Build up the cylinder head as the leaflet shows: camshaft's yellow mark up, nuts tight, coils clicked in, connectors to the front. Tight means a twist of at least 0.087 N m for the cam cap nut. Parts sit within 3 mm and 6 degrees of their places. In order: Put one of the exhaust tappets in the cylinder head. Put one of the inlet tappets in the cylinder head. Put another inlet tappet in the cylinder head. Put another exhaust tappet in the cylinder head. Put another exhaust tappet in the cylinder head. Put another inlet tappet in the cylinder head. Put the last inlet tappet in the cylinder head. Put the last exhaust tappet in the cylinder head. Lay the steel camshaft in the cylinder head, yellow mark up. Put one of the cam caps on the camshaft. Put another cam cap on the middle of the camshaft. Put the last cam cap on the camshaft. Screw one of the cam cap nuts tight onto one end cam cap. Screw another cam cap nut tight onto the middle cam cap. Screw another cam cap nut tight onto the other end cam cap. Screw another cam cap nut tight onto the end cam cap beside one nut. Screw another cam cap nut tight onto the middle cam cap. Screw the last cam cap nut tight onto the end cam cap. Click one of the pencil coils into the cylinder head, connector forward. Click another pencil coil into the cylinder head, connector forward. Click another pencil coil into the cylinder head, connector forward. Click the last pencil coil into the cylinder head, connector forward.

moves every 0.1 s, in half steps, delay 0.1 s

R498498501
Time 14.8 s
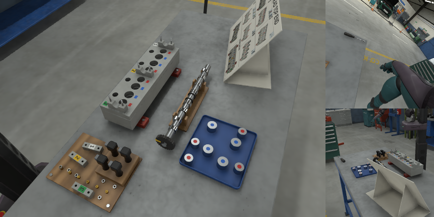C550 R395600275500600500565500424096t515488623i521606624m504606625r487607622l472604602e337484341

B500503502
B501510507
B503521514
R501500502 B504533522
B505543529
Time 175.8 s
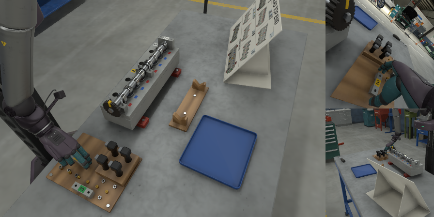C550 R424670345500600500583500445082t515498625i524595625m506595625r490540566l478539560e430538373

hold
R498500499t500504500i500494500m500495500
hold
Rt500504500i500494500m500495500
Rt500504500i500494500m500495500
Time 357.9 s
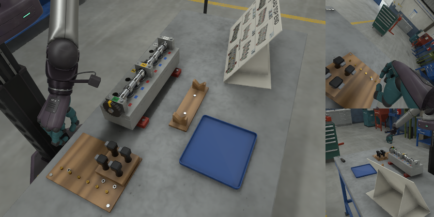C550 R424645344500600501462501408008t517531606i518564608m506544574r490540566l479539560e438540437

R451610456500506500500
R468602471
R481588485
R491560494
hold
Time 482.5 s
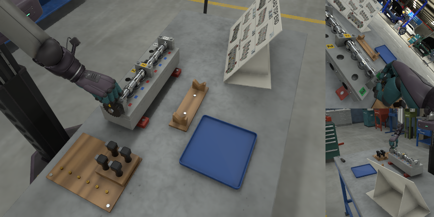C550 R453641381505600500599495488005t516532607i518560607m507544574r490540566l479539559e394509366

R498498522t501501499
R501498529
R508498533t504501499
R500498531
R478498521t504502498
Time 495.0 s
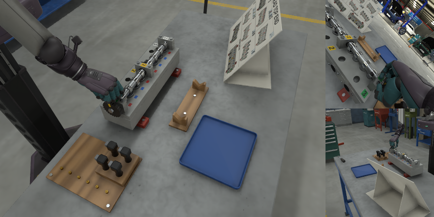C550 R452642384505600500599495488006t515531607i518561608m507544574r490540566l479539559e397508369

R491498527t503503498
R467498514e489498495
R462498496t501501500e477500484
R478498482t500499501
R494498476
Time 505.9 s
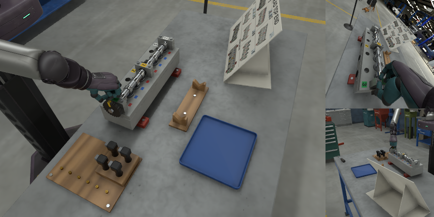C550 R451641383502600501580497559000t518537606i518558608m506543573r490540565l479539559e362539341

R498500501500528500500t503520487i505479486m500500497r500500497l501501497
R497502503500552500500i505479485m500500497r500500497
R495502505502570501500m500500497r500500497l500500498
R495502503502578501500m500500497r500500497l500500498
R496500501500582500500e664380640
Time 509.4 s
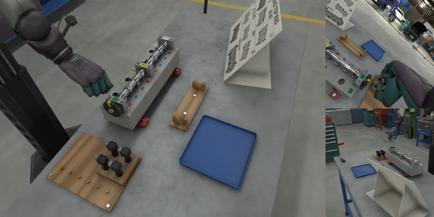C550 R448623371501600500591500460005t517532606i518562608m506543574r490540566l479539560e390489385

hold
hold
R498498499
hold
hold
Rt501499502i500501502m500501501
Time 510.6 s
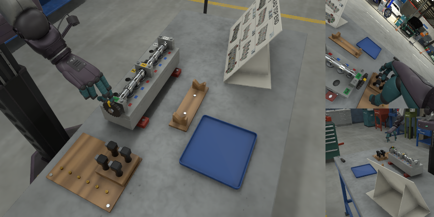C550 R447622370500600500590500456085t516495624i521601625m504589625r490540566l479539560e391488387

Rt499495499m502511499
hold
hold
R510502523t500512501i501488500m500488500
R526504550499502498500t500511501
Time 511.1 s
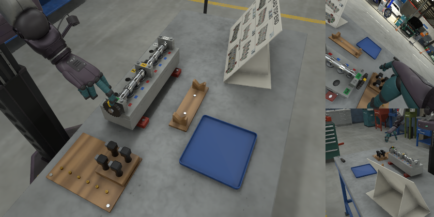C550 R447622370500600500590500456096t515488623i523604625m507605625r490540566l479539560e391488388

R544508584t500514501i500489500m500488500
R557510606497500495500t500512500i500489500m500488500
R563510617497500495500t500512500i500487500m500488500
R565514618497500495500t500512500i500488500m500488500
R556536603497500495500t500504500i500499500m500498500
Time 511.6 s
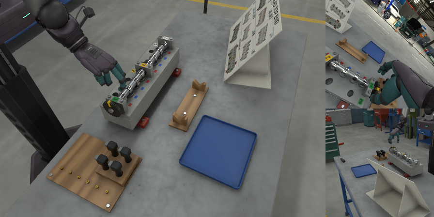C550 R460625391503600499589497455055t515511625i524580625m506582625r490540566l479539560e405490405

R544560584t501517498i499493500m500493499r500500498l500500498
R526574550499500498500t500502500i500497500m500496500r500501500l501500500
R512566524t500501500i500498500m500498500r500500501
R500542506i501500500m500499501r500500501l500500501
hold
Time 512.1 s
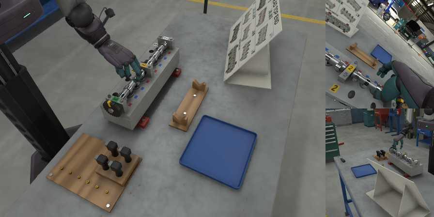C550 R467637402504600497589495455044t515518624i524577625m506577625r490540566l479539559e419501411

R496504499m500499500
hold
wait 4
R497498497
hold
hold
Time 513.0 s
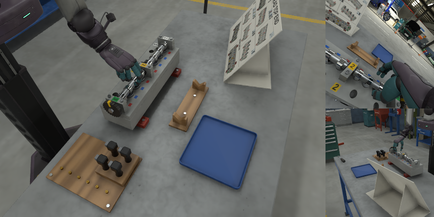C550 R466638402505600497589495455044t515517624i524576625m506576625r490540566l478539560e419502410

hold
hold
R496516499
R499532498e520532480
R499542498e524542477
R501538498e521538481
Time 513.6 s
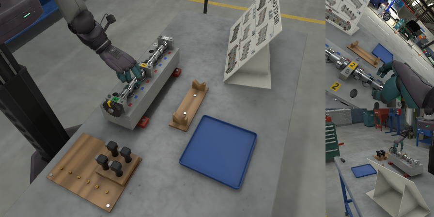C550 R466641402505600497589495455044t515517624i524576625m506576625r490540566l478539560e422506408

R498524499e515524491
Re507512496
hold
Rt500505500i499495500m500495500
hold
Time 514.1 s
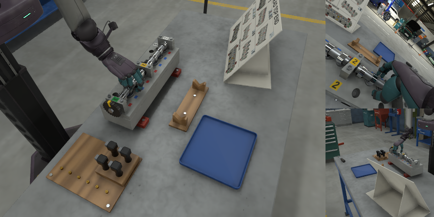C550 R467646402505600497589495455044t515517624i524576625m506576625r490540566l478539560e423509407

Rt500505500i500495500m500495500
Rt500504500i500495500m500495500
Rt500504500i500495500m500495500
Rt500504500i500495500m500495500
Rt500504500i500495500m500495500
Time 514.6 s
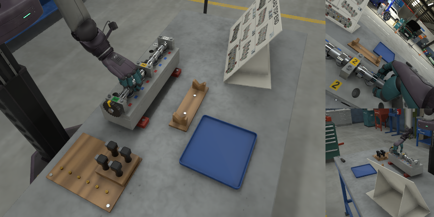C550 R467646402505600497589495455028t515524624i524567626m506567625r490540566l478539560e423509407

Rt500504500i500495500m500495500
Rt500505500i500494500m500495500
Rt499505500i500499500m500500499
Rt500501499i500498499m500498499
Rt501511496i499492497m500493497r500500498l500500499
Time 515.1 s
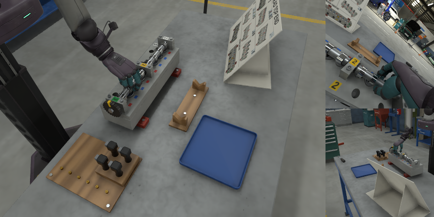C550 R467646402505600497589495455020t515529625i524564626m506564625r490540566l478539560e423509407

Rt502522492i498486495m499487495r500500497l501500497
R496498499t503529488i497482494m499484493r500500497
Rr500500497l501501497
Rt503528489i497484494r500500497
Rr500500497l500500498
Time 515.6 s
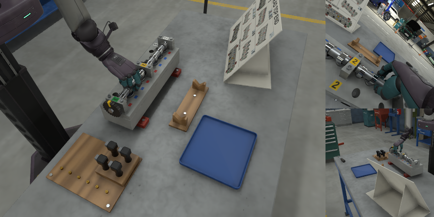C550 R467646402505600497589495455015t515532624i524562625m507562625r490540562l479540556e423509406

Rr500500497l500500498
hold
Rr500501497l500501498
hold
R496496499501500502500
R497496497504500507500r500501499l500501498
R499496498507500512500
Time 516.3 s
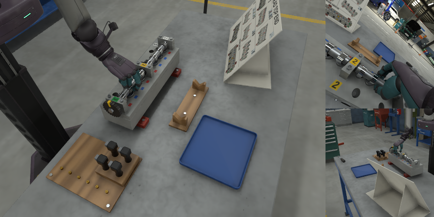C550 R467646402504600498589496455015t515532624i523562625m507562625r490541557l478541552e423509406

R499496498507500514500
R499496498508500517500r499501499
R499496498508500517500
R499496498507500514500
hold
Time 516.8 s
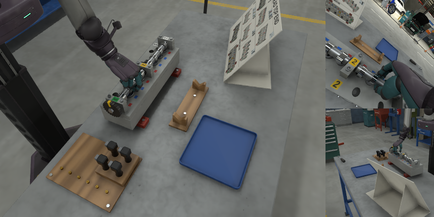C550 R467646402493600503589508455015t516532624i523561625m507562625r490542556l478542551e423507409

R496494499
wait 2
Rt501514495i499492497m499493497
Rt500499500i500499500m500499500
Rt500498500i500502500m500502500
Rt500496500i500504500m500504500
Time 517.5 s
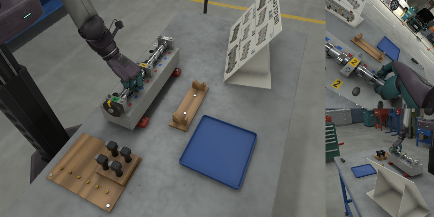C550 R467646402490599504589510455019t516529624i524563626m507563625r490542556l478542551e422506410

Rt500491500i500510500m500510500r500499502l500499501
Rt500487500i500514499m500514499r501497503l501497503
Rt500491501i500510500m500510500r500499506l500499504
Rt500495500i500504500m500504500r500499504l500499503
Rr500500503l500501504
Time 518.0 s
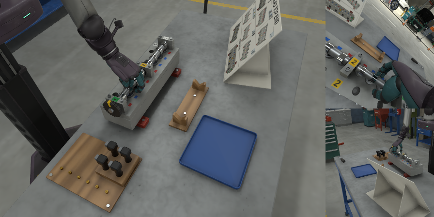C550 R466646402490599504589511455044t515518624i523577625m507577625r490540561l478540554e422506410

Rr500500502l501499504
Rr500500502l501499504
Rr500500502
Rr500500502
Rr500500502
R498484499
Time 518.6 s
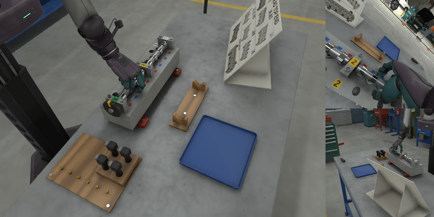C550 R466646402490599504589511455045t515517624i523576625m507577625r490540565l479539559e422506410

R498460499
R495428495
R490400489
R477398467501500498500
R458418438499500496500
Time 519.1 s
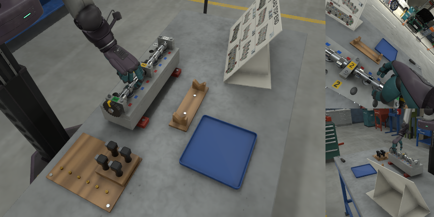C550 R466631400491599504589510456045t515517624i523576625m507577625r490540566l479539560e413495415

R443448409496500493500
R433470392496500491500
R431480391495500488500
R434484396497500489500
R442488411496500491500
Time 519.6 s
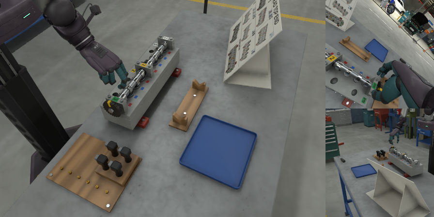C550 R453623379497600501589503455045t515517624i523576625m507577625r490540566l479539560e397489394

R456490431
R470494455
R485496478499500498500
hold
hold
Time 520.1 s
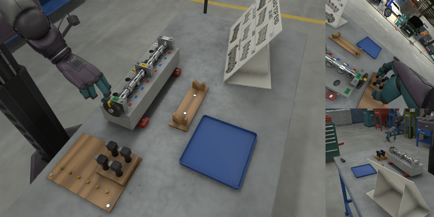C550 R447622369500600500589500455045t515517624i523576625m507577625r490540566l479539560e389489385

R498500501
hold
R499500504
R510502523
R526504550
R545508582499500498500
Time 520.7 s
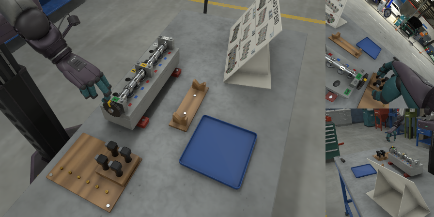C550 R450623374500600500589500455045t515517624i523576625m507577625r490540566l479539560e392489388

R558508604497500495500
R565510618497500495500
R564514620497500495500e573518585
R557538606497500495500e577538563
R544562584e581558537
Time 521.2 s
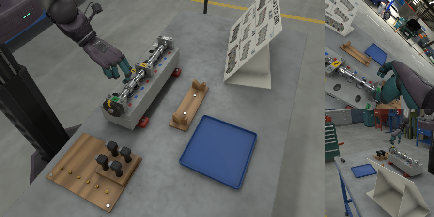C550 R464628398504600498589496455045t515517624i523576625m507577625r490540566l479539560e407492404

R526574550
R510566523
R500542506
hold
hold
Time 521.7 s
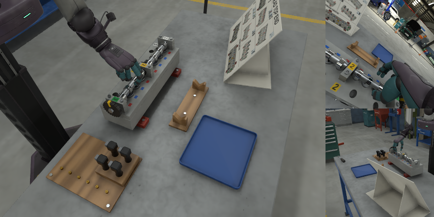C550 R466638402504600498589495455045t515517624i523576625m507577625r490540566l479539560e418502405

hold
hold
R499516498
R499534498
R499542498
R499538498
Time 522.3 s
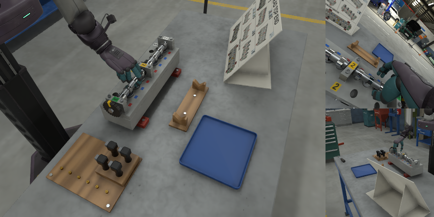C550 R466642402504600498589495455045t515517624i523576625m507577625r490540566l479539560e421507403

R496524499
hold
hold
Rt500505500i500495500m500495500
R498498499
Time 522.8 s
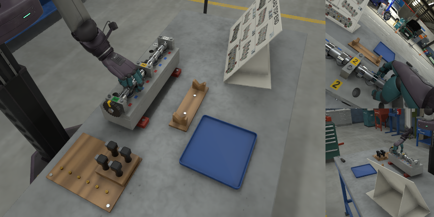C550 R466646402504600498589495455043t515518624i523575625m507576625r490540566l479539560e423510402

Ri500495500m500495500
Rt499503500i500495500m500495500
Rt499503500i500495500m500495500
Rt500503500i500495500m500495500
Rt500503500i500495500m500495500
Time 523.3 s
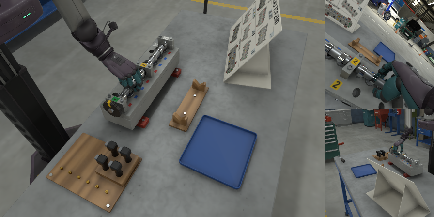C550 R466646402504600498589495455029t515523624i523568625m507568625r490540566l479539560e423510402

Rt500504500i500495500m500495500
Rt500504500i500495500m500495500
Rt500504500i500500499m499500500
Rt500504500i500501499
Rt500504500m500501499
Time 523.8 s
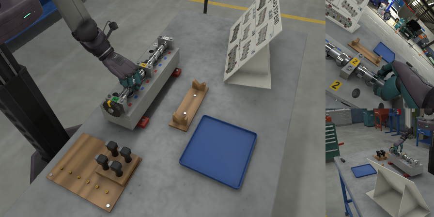C550 R467646402504600498589495455021t515529624i524564625m506564626r490540566l479539560e423510402

Rt500504500
Rt500501500m500499500
Rt501511497i499494499m500493498r500501499l500500499
Rt502522492i498489497m499487495r500500497l501500497
Rt503529487i498485495m499485493
Rt503528488r500500497l501501497
Ri498486495m500485493r500500497l501500497
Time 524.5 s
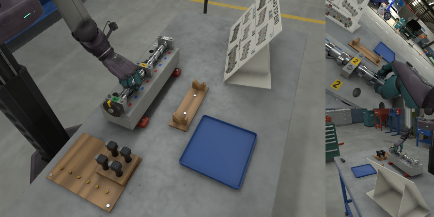C550 R466646402504600498589495455015t515533624i523563625m506563625r490540563l479539556e423510402

Rr500500497
Rm499485494r500500497l500500498
Rr500501497l500500498
hold
Rr500501498l500501498
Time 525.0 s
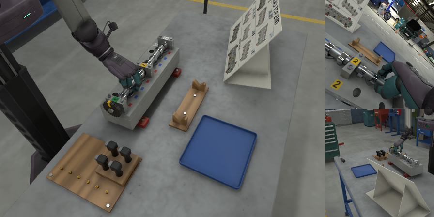C550 R466646402504600498589495455015t515533624i523563625m506563625r491541558l479539552e423510402

hold
R499494498
Rt503528488r499501499l500501499
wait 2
R499494496503500505500r500502499l500501500
R499494496506500510500
R501494496509500515500
R501494496508502517500
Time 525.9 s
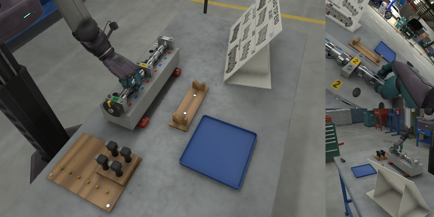C550 R466646402501600500590499456015t515533624i523563625m506563625r490543556l478542551e422509403

R501494496508500518500
R501494496508500518500
R499494496510500517500
R501494498508500517500
R501494498507500512500
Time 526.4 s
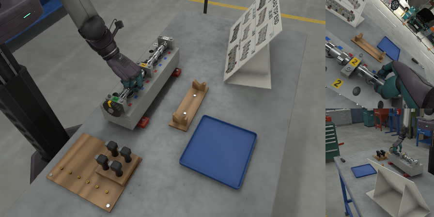C550 R466646402488599506589514456015t515533624i523563624m506562625r490543556l478542551e422506409

hold
R499494498
hold
hold
Rt501519493i500492497m500491496
Rt500505499i500498500m500498500
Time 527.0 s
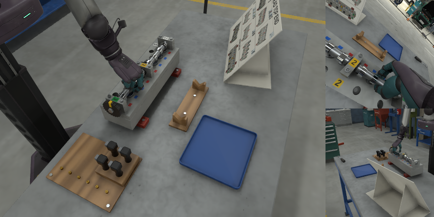C550 R467646402484598508588518456015t515533624i522563624m506562625r490543556l478542551e422506411

Rt500499500i500502500m500501500
Rt500497500i499504500m500504500
Rt500493500i500507500m500507500r500499501l500500501
Rt500486499i500514500m500514499r500498503l501498503
Rt500487499i501509500m500510500r500498506l501497504
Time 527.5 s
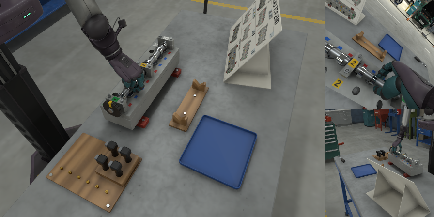C550 R467645402484598508588518456028t515526625i523569625m506568625r490543556l478542551e422506411

Rt500493500r500500505l501498506
Rt500499500r500499503
Rr500500502l500500503
R496498501t500501500i500500501r500500502l500500502
Rr500500502
